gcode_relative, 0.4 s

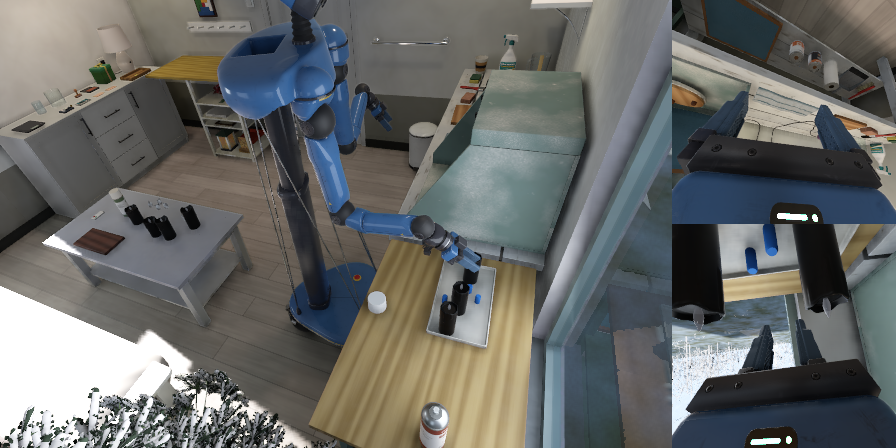R 573 -411 1019, 77 -13 -63, 17 99 0, 33. L 288 541 1050, 57 0 -82, 0 100 0, 94. Base. Camera 318 -1286 1993, -16 73 -66, 99 11 -12

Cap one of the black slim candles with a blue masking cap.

T1 G91 G1 X-1.2 Y1.1 Z-9.2 A0.0 B-0.5 C0.0 S29.3
